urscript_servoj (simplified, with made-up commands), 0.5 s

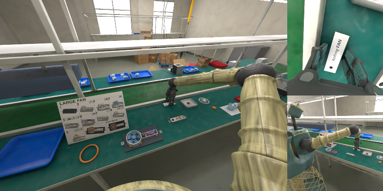R joints 115 44 39 84 -66 -61 -68, 833 -411 27, 0 0 -100, -100 -8 0, 56. Torso joints 542. Head -10 36. Camera 137 -17 657, 80 -14 -58, -18 -98 0
servoj([2.0104, 0.7681, 0.6768, 1.4739, -1.1517, -1.0610, -1.1948])
rq_move(128)
set_torso([0.542])
set_head([-0.1794, 0.6198])

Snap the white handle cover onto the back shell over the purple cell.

servoj([2.0057, 0.7670, 0.6748, 1.4726, -1.1515, -1.0558, -1.1957])
rq_move(189)
set_head([-0.1772, 0.6198])
